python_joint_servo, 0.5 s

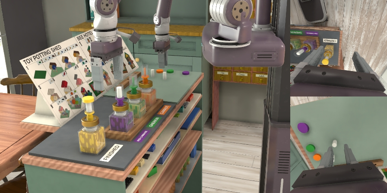R joints 41 45 36 81 2 18 -31, 354 -443 955, -1 2 -100, 21 98 1, 36. L joints 30 23 22 93 0 41 -50, 414 392 1155, 1 0 -100, 34 94 0, 94. Torso joints 903. Base. Camera 120 1490 1534, 16 -92 -36, -99 -15 -4
right.servo_j([0.718, 0.792, 0.631, 1.411, 0.028, 0.320, -0.533])
right.gripper.move(0.036)
left.servo_j([0.528, 0.407, 0.382, 1.631, 0.008, 0.714, -0.880])
left.gripper.move(0.094)
torso.move(0.903)
base.move(0.000, 0.000, 0.000)

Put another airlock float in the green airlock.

right.servo_j([0.752, 0.860, 0.618, 1.350, 0.005, 0.320, -0.545])
left.servo_j([0.527, 0.407, 0.382, 1.631, 0.007, 0.713, -0.879])
